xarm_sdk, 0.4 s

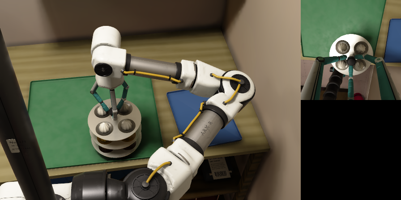R 460 -128 186, 0 1 -100, -37 -93 0, 31, tips 0 -21 199, 19 10 200, -19 11 199. Base. Camera -328 -182 1164, 64 -6 -76, -8 -100 1
arm.set_servo_cartesian([459.6, -127.6, 186.1, -179.8, 0.2, -21.7])
arm.set_gripper_position(150)
arm.move_thumb(0.0, -21.5, 199.0)
arm.move_index(18.7, 10.5, 199.6)
arm.move_middle(-19.4, 11.3, 199.4)
base.move(0.0, 0.0, 0.0)

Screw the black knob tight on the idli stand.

arm.set_servo_cartesian([461.1, -128.2, 185.8, -180.0, 0.1, -71.5])
arm.set_gripper_position(58)
arm.move_thumb(0.0, -15.1, 198.0)
arm.move_index(9.3, 5.3, 196.8)
arm.move_middle(-10.6, 5.9, 196.6)
base.move(0.1, -0.2, 0.0)
